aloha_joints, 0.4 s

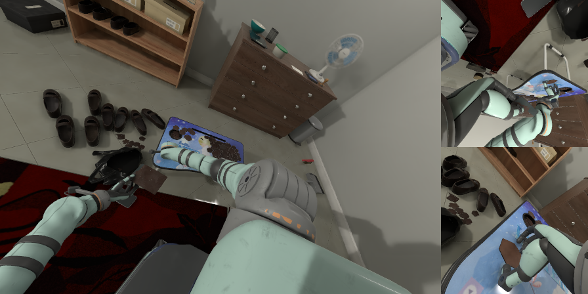R joints 33 37 -14 57 11 -56 105, 514 -496 280, 0 0 -100, 47 -88 0, 32, tips 13 8 92, 13 70 92, 5 36 63. L joints 71 1 -70 43 140 -42 129, 470 -243 436, 19 -98 9, 60 19 78, 0, tips 14 -33 104, 19 -41 105, 4 -44 105. Torso joints 14. Camera 286 -76 1066, 1 -68 -73, -76 -48 44
[1.233, 0.018, -1.217, 0.747, 2.442, -0.733, 2.248, 0.00, 0.014, -0.033, 0.104, 0.019, -0.041, 0.105, 0.004, -0.044, 0.105, 0.568, 0.649, -0.253, 1.003, 0.193, -0.974, 1.836, 0.40, 0.013, 0.008, 0.092, 0.013, 0.070, 0.092, 0.005, 0.036, 0.063, 0.014]

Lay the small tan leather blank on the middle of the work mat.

[1.233, 0.017, -1.216, 0.745, 2.442, -0.735, 2.248, 0.00, 0.017, -0.050, 0.098, 0.016, -0.029, 0.099, 0.004, -0.040, 0.103, 0.578, 0.644, -0.258, 0.978, 0.184, -0.956, 1.836, 0.39, 0.013, 0.011, 0.091, 0.013, 0.067, 0.092, 0.005, 0.036, 0.063, 0.014]
